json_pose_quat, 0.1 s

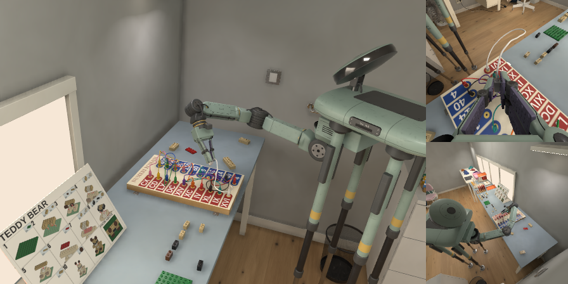R 493 453 959, -70 8 -71, 11 99 1, 11. Base. Camera -531 1322 1749, 67 -57 -47, -62 -78 7
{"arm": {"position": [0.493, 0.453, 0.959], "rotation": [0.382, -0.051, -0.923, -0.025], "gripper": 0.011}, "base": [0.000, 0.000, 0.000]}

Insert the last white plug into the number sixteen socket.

{"arm": {"position": [0.515, 0.438, 0.957], "rotation": [0.435, -0.104, -0.893, -0.055], "gripper": 0.000}}
